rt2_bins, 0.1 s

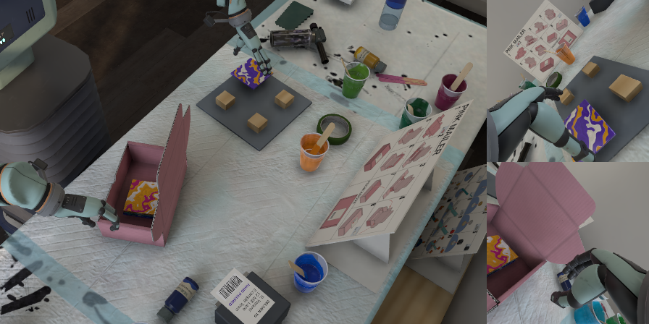R 483 -233 163, 19 9 -98, 89 41 21, 34, tips 13 16 105, 18 62 105, 3 62 105. L 483 408 89, -1 0 -100, -97 24 1, 81, tips 13 12 103, 20 -108 94, 3 -108 100. Base. Camera 928 -532 1089, -24 52 -82, 88 48 5

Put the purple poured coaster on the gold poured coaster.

0 128 128 128 128 128 128 149 128 128 128 128 128 128 128 128 128 128 129 127 128 128 128 0 128 128 128 128 128 128 128 128 128 128 128 128
